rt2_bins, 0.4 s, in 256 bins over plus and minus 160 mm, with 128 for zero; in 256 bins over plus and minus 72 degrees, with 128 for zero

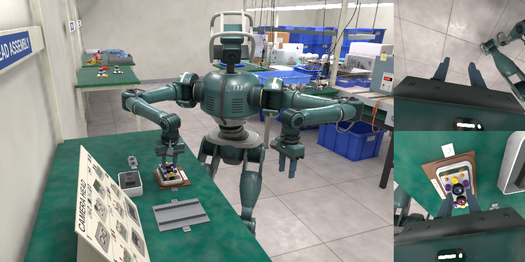R 443 -136 870, -18 -15 -97, 62 -78 1, 32. L 378 319 896, -1 1 -100, -73 -69 0, 45. Base. Camera 1410 350 1434, -87 -33 -36, -35 94 0

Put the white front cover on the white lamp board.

0 160 90 141 134 121 128 62 128 128 128 128 128 128 151 128 128 128
